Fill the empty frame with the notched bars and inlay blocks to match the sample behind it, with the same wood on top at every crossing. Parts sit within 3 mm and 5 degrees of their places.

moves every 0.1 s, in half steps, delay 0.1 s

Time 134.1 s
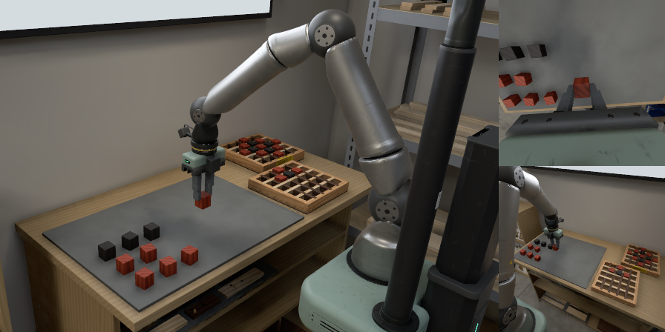C524 R478655541500600500567500574030e542541509

R572488581
R574492579
R574492579
R574494579
R572496581
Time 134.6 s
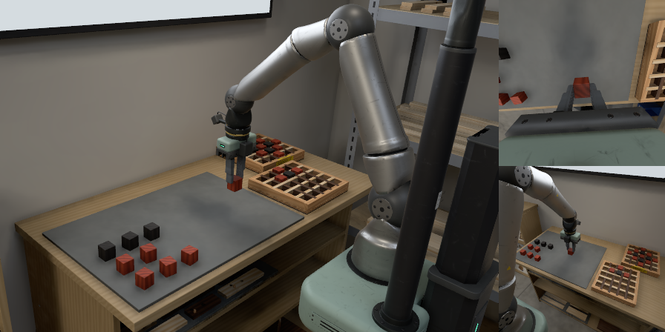C524 R498653563500600500567500574030e551539514

R572496581e530504533
R572496581
R574498579
R574500579
R572500581500498500500
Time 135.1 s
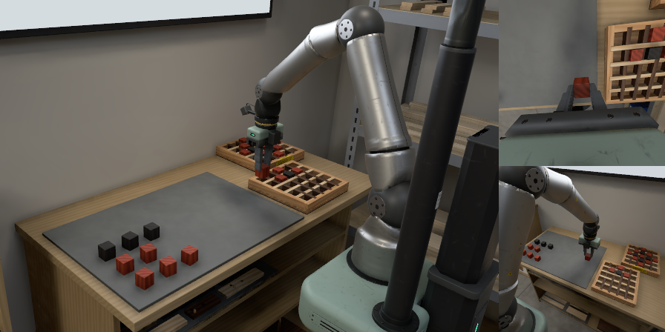C524 R518652585500600500567500574030e559541523

R572502581
R574504579
R574506579
R572506581
R572508581
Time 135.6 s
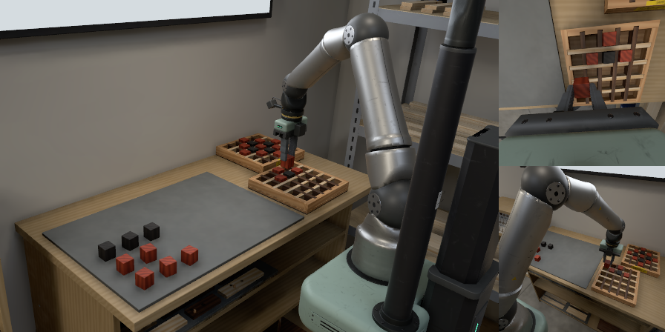C524 R538653607500600500566501575030e565546535

R574512579
R572514578
R567516572
R559520566
R547528552
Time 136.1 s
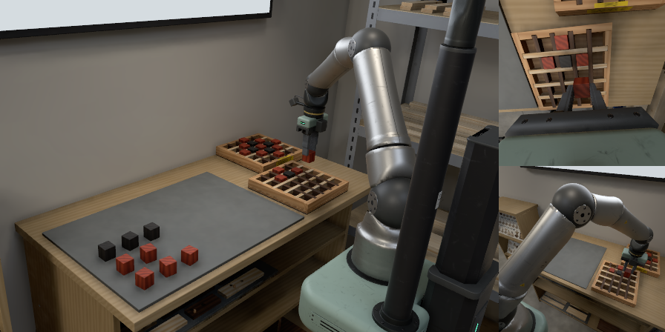C524 R557657628500600500566501575030e571557549

R537534540
R519536520
R507536507
R500526500
R499516499
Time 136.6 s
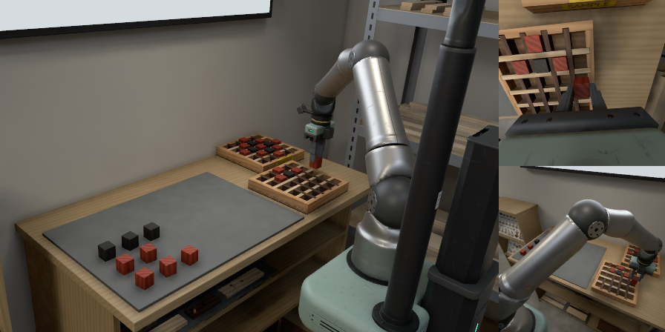C524 R562666633500600500566500575030e573563555

R499506499
R500502500
hold
hold
R499508501
R499514501
